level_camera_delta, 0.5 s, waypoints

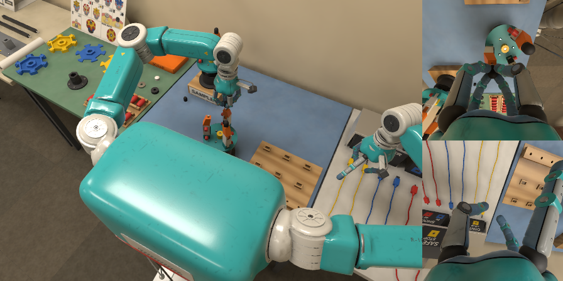R 435 707 395, -1 100 1, -48 -1 88, 24, tips 0 -18 123, 96 0 108, 0 19 124, -96 0 108. L 37 677 624, 0 100 0, 22 0 -98, 11, tips 0 13 122, 13 0 121, 0 -12 121, -12 0 121. Base. Camera 932, -2 82 57, 100 2 0

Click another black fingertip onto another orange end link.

R500500500500500500501t500500500i500500500m500500500r500500500 L500508501500500500489t500480486i472500480m500528480r527500480 B500500500
